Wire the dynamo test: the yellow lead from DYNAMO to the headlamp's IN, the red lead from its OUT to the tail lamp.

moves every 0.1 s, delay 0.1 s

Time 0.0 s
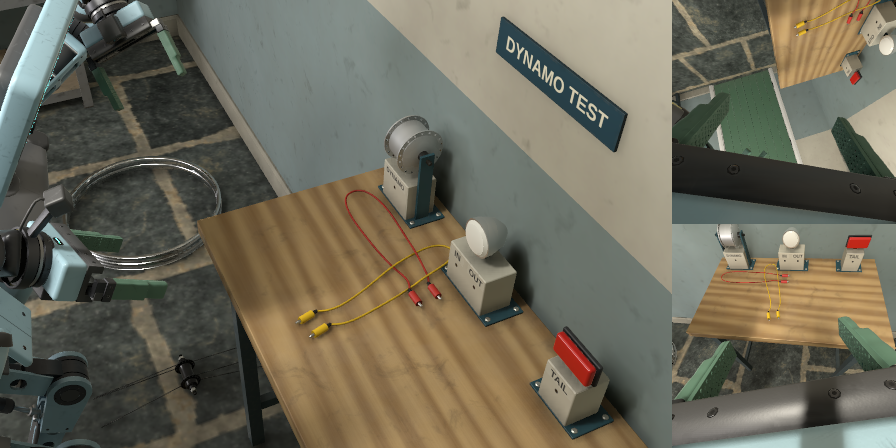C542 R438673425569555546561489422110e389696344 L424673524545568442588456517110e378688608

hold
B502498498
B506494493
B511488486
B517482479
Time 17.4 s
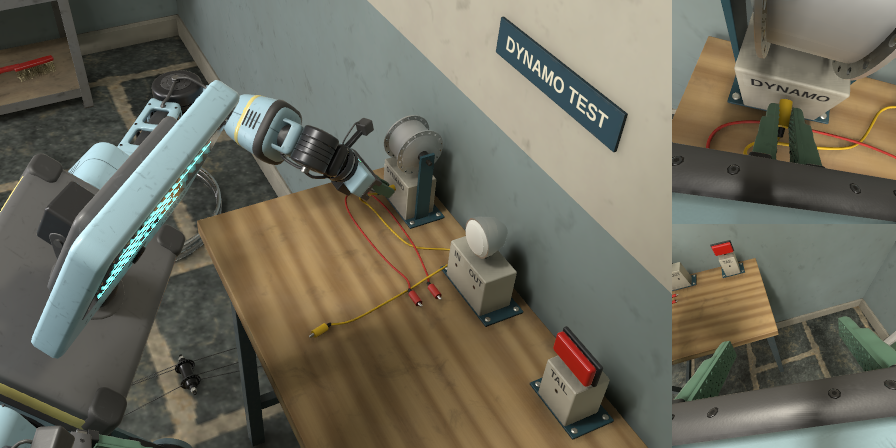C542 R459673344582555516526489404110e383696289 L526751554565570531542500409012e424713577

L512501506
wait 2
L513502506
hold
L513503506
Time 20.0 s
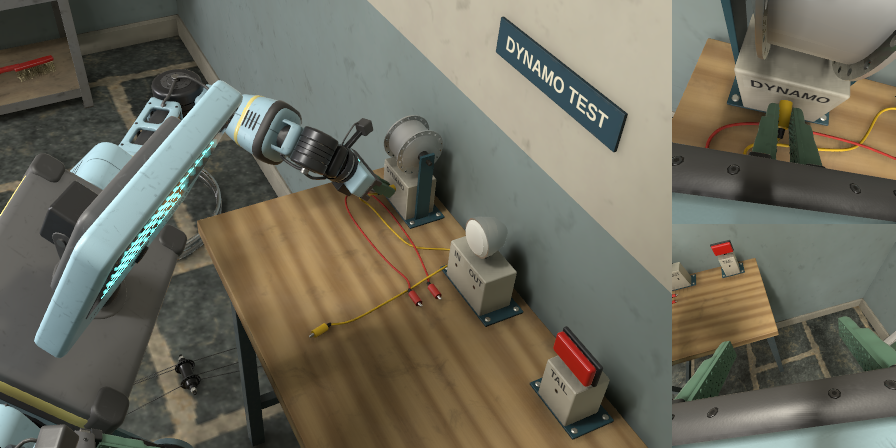C542 R459673344582555516526489404110e383696289 L526751554566569531542500409018e423713577

hold
L501500500
hold
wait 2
L495495497500501500500
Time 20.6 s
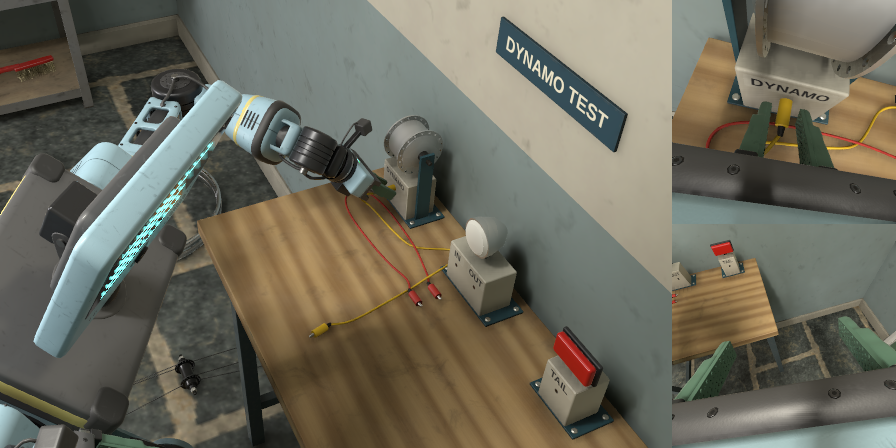C542 R459673344582555516526489404110e383696289 L526751554566568531542500409028e423713577

L489489494500503500500
L481481489500507499500
L477477484500512499500
L481480477500520499500
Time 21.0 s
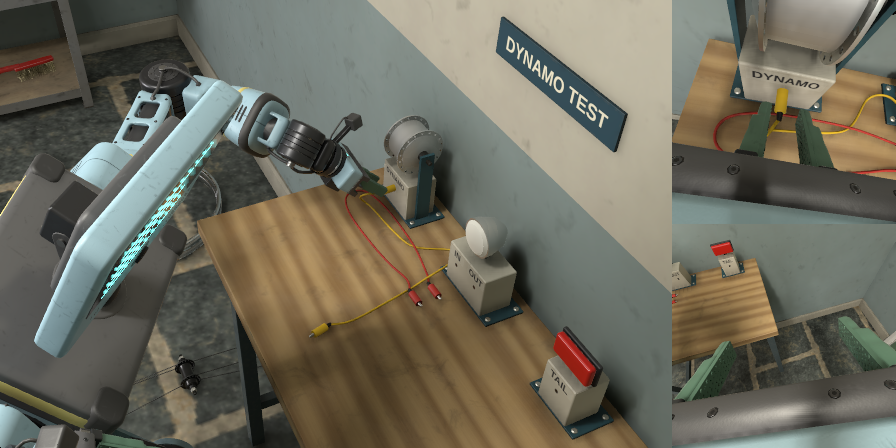C542 R459673344582555516526489404110e383696289 L520745551569568526535500406028e418708577

L489487471500527500500e474482499
L495493469500531500500
L498496469500532499500
L498498470500532499500
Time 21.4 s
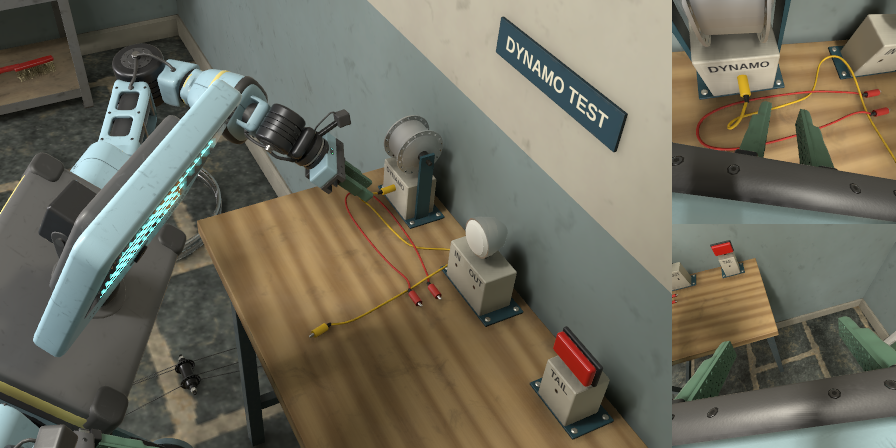C542 R459673344582555516526489404110e383696289 L515740539574567497496500400028e408699577

L498498470500532499500
L497499471499531499500
L496500471499531499500
L495500470500532499500
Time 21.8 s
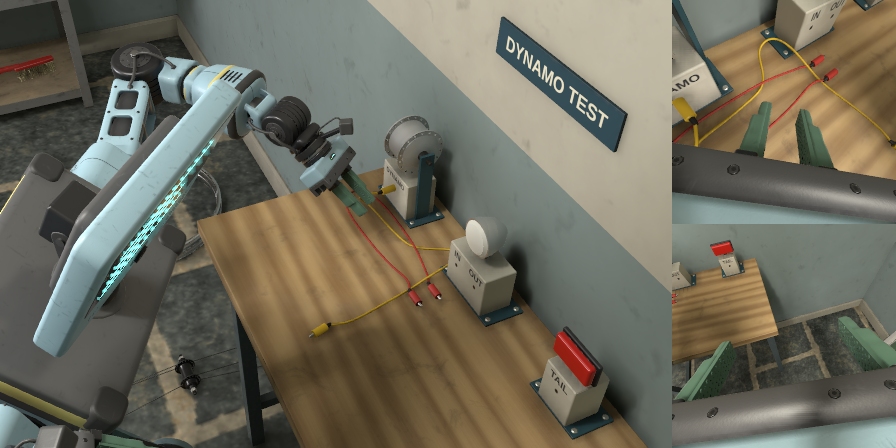C542 R459673344582555516526489404110e383696289 L514739526566566464452499412028e407698577

L495502470500533499500
L494503470499532499500
L494504471499532499500
L493505472499532499500
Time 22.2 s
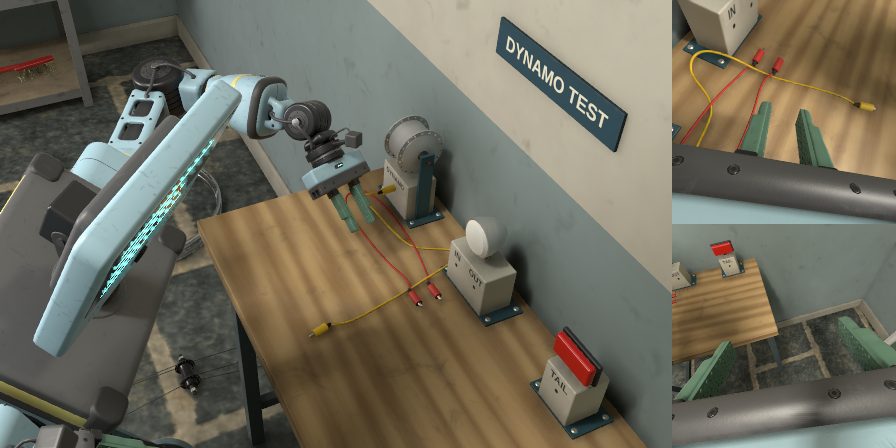C542 R459673344582555516526489404110e383696289 L511740513543565437417500444028e416707577

L493506473499532500500
L492507473500532500500
L492508473500532500500e542525487
L492509475499531500500
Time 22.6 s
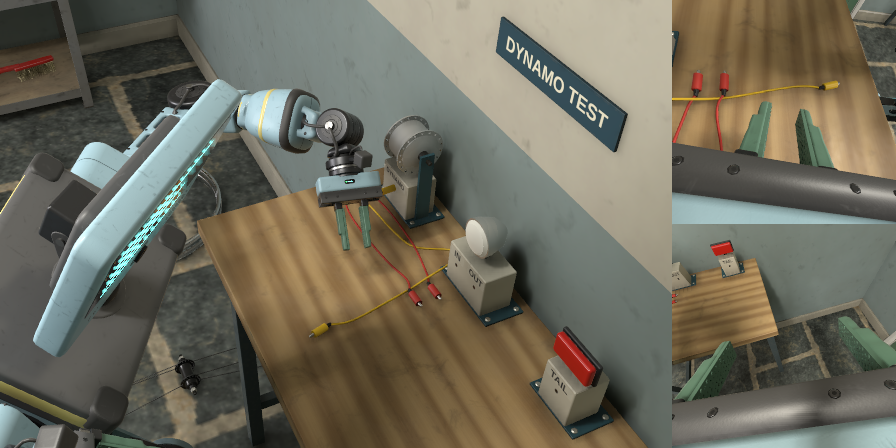C542 R459673344582555516526489404110e383696289 L508742502509564424401500488028e431718575

L492510476499531500500
L492512476499531500500
L493512477500531500500
L493512478500531500500
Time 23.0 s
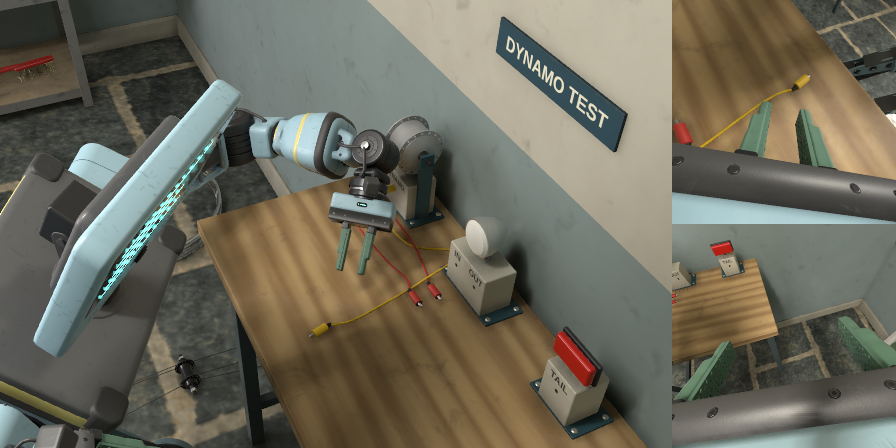C542 R459673344582555516526489404110e383696289 L505747492474562426406500534028e449727566

L493511479500530501500
L494510482500526501500
L495508486500522501500e525504475
L496505491500515500500
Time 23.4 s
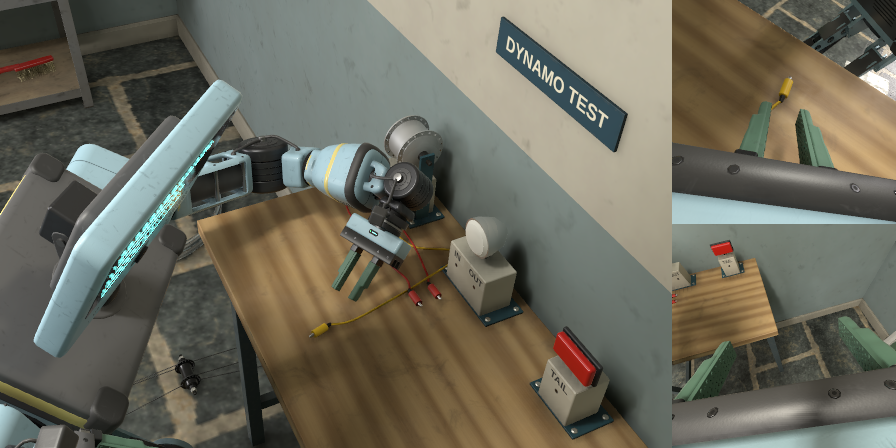C542 R459673344582555516526489404110e383696289 L502751484446562443428500569028e465733552

L498503494500509500500
L499502497500504500500
L500501499500502500500
L500500500
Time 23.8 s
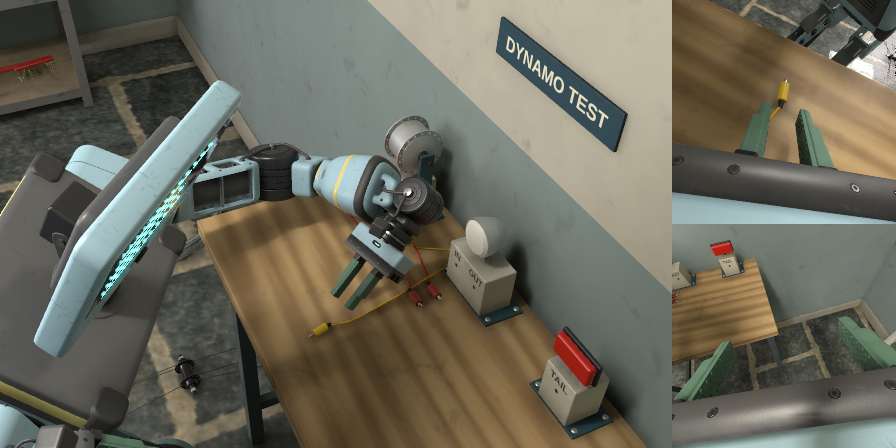C542 R459673344582555516526489404110e383696289 L501752481439561450437500578028e470734547

hold
hold
L496503496
L491506492
L486509488
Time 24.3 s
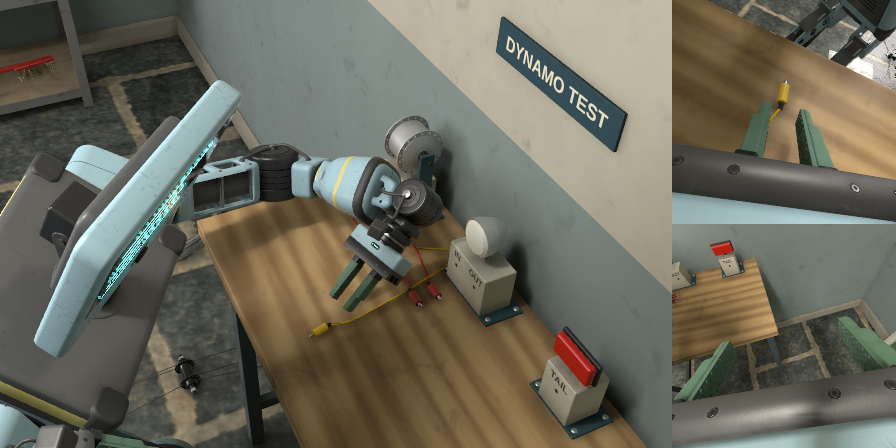C542 R459673344582555516526489404110e383696289 L500753480438561451437500578028e470734547

L484511486
L485513487500501500500
L488514490
L491513493
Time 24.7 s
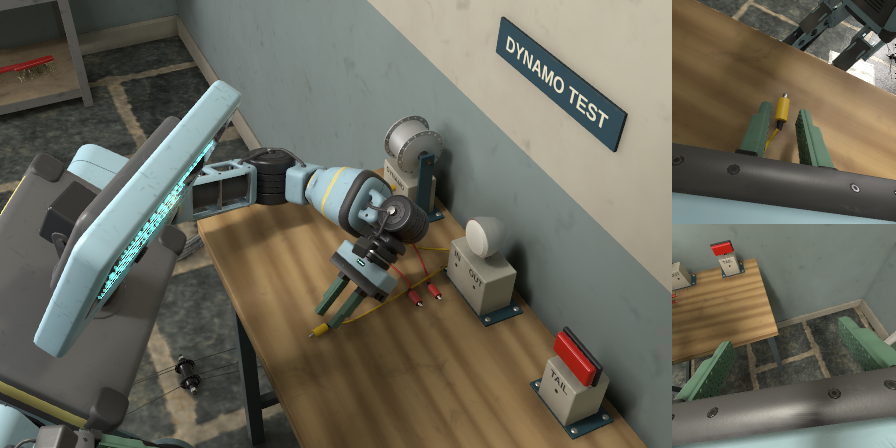C542 R459673344582555516526489404110e383696289 L494758475438562451438500578028e468737548

L495510496
L498505498
hold
hold
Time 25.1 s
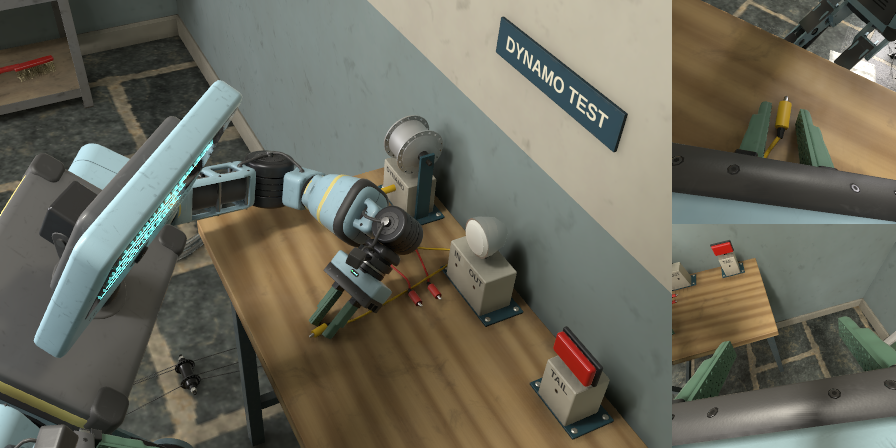C542 R459673344582555516526489404110e383696289 L492762473438561451438500578028e467739548

L500500500500500500472
hold
hold
hold
hold
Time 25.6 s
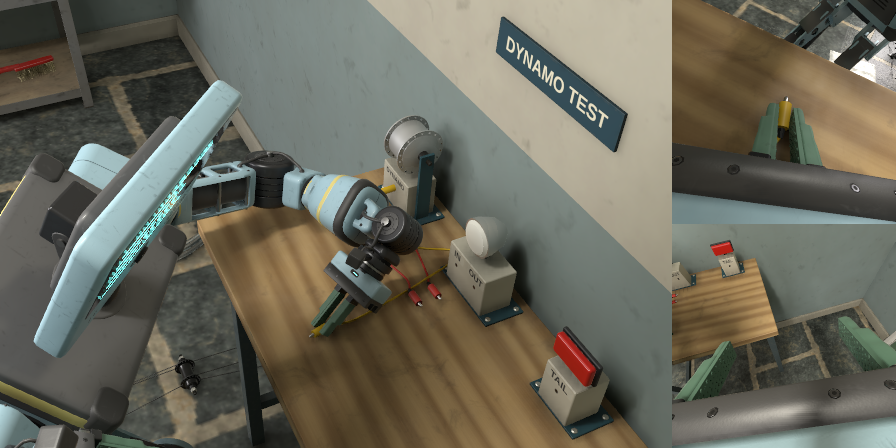C542 R459673344582555516526489404110e383696289 L492762473438561451438500578013e467739548

hold
L501492500500497500500
L501484499499494500500
L503474499499489500500
L506469499500483500500
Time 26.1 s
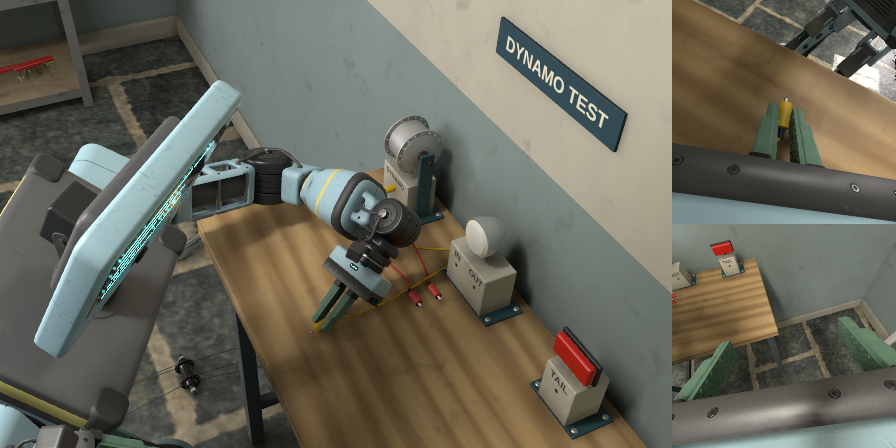C542 R459673344582555516526489404110e383696289 L492757473441561447433500575013e467738549

L511473500500476500500e484484520
L515482501499472500500
L517489503499470500500
L518492504500469500500
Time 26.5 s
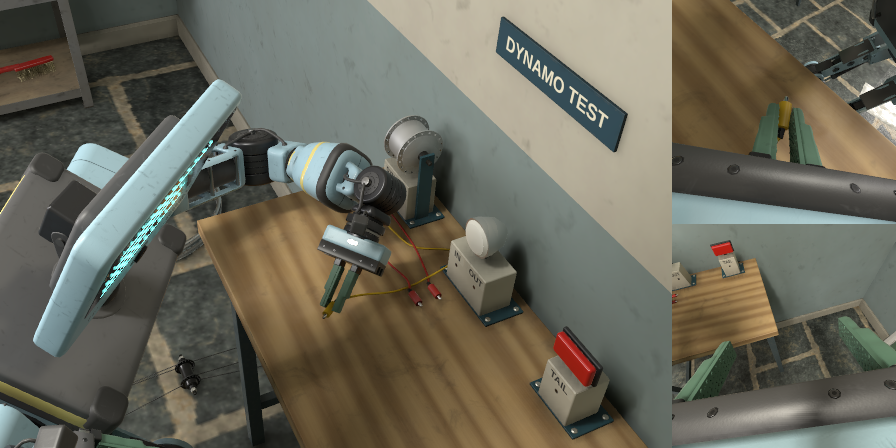C542 R459673344582555516526489404110e383696289 L497747473464561430411500546013e460732557

L519492504500469500500
L520493505500469500500
L520493506499469500500
L519494506499470500500
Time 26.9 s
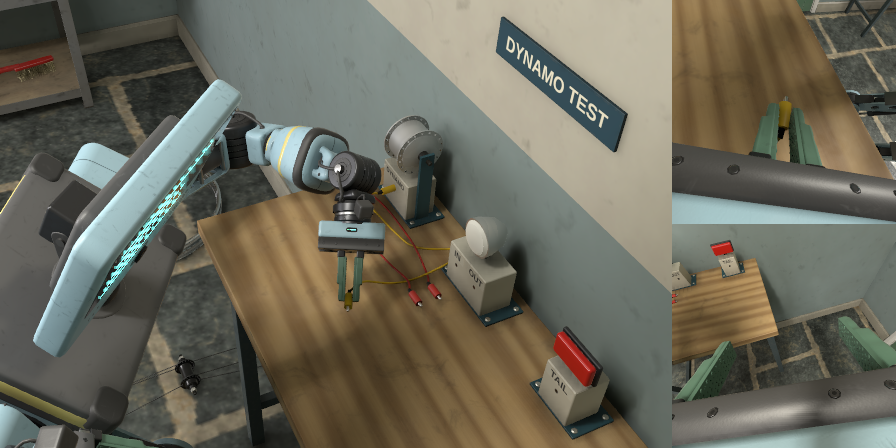C542 R459673344582555516526489404110e383696289 L505744475499562421400500502013e450728565

L519495506500470500500
L519496507500469500500
L519497508500469500500
L518498509500469500500
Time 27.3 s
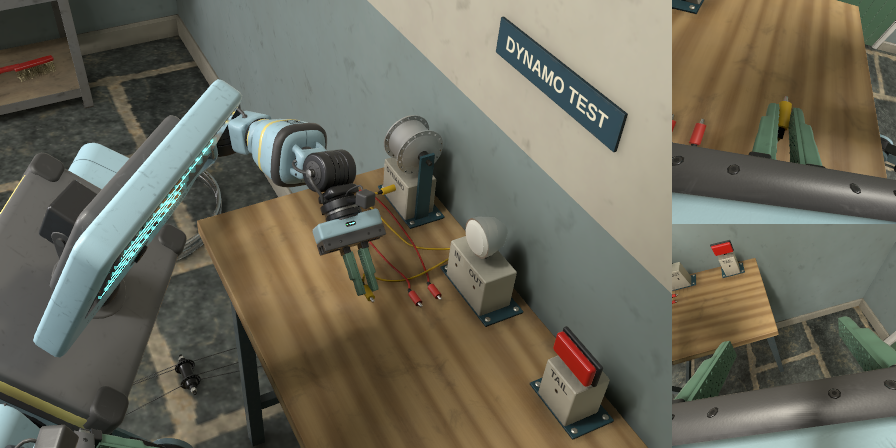C542 R459673344582555516526489404110e383696289 L514742478534562429410500457013e443724570

L517500509500470500500
L517501509500469500500e506499498
L517502510499469500500
L518502511499469500500
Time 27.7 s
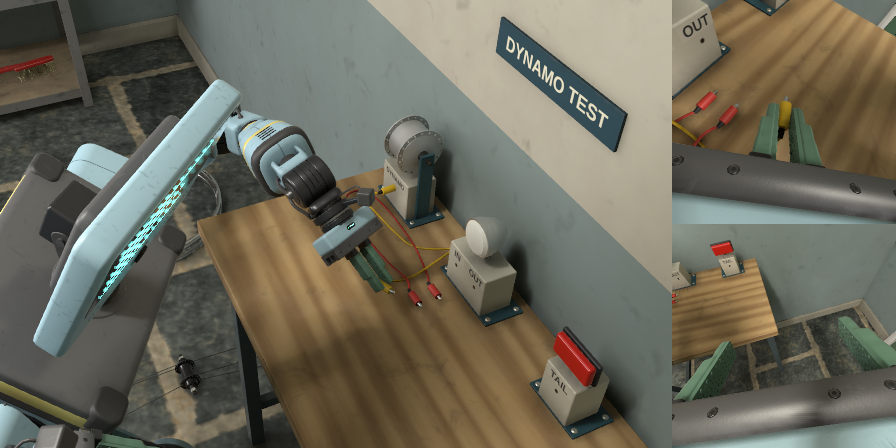C542 R459673344582555516526489404110e383696289 L521743481561562450437500422013e443722570

L517504512500468500500
L516504511500468500500
L515505512500468500500
L514506512500469500500e532513475
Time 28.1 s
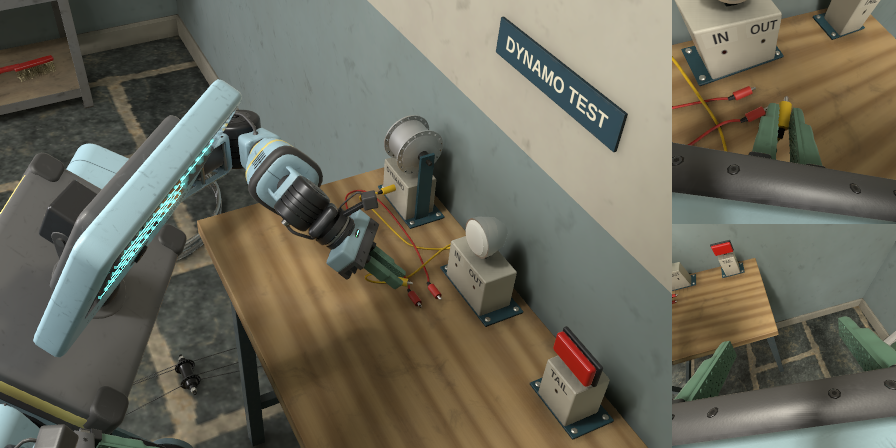C542 R459673344582555516526489404110e383696289 L528744486577561482478500402013e452727564

L514506512500469500500e533510472
L514506512500470500500
L517507513500474500500
L519509513501479501500e519502480
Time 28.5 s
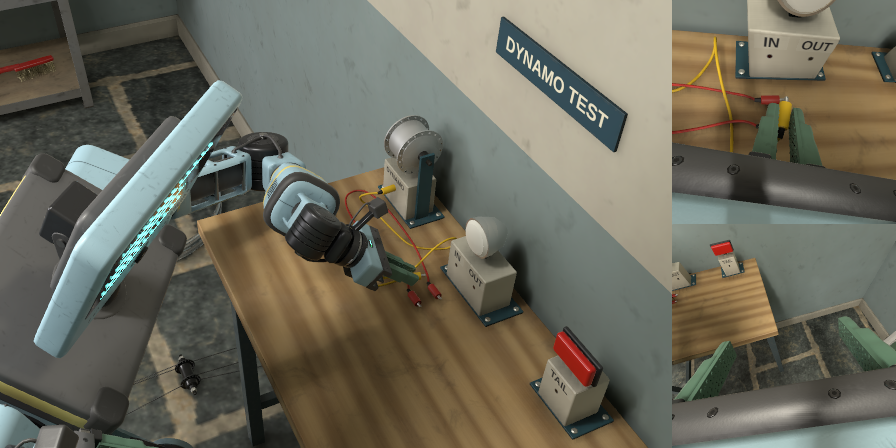C542 R459673344582555516526489404110e383696289 L534747491577561517522499402013e465732553

L516508511501486500500e512496488
L512506507500492500500e507494494
L507504504500496500500e503495498
Le501494501
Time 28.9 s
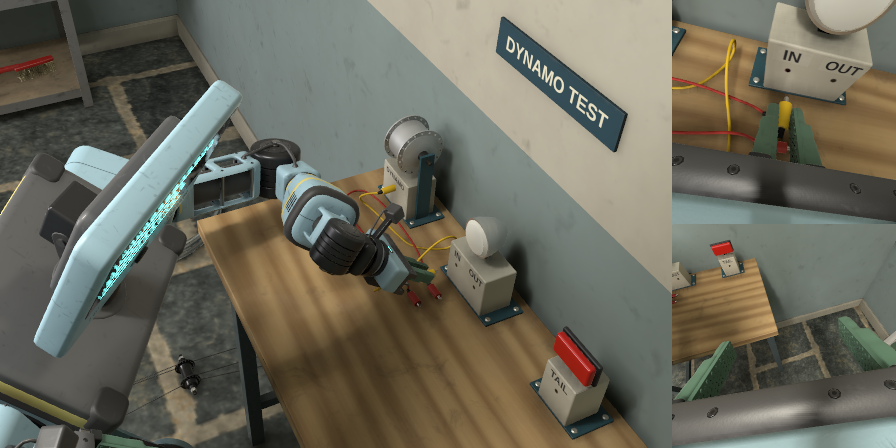C542 R459673344582555516526489404110e383696289 L540750495573561532540500408013e471732547

hold
hold
hold
L505500503500499500500
L510501506
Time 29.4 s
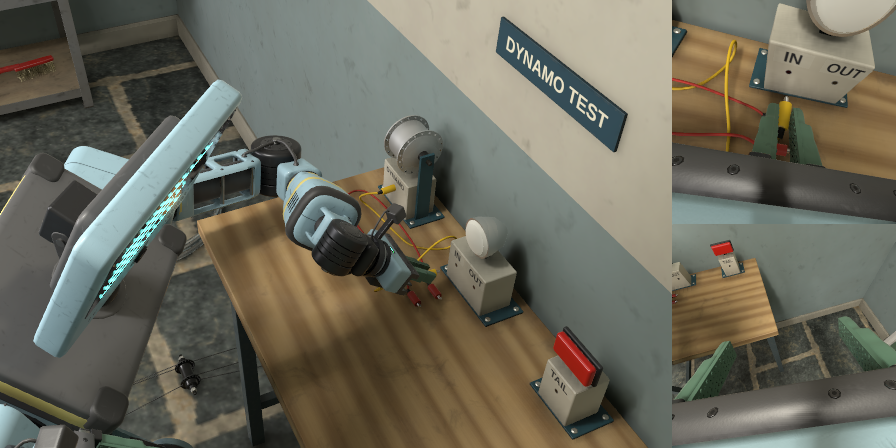C542 R459673344582555516526489404110e383696289 L541750495572561532540500409013e471730547

L513501507500499500500
L513501507500499500500
L512501505500499500500
L509500504
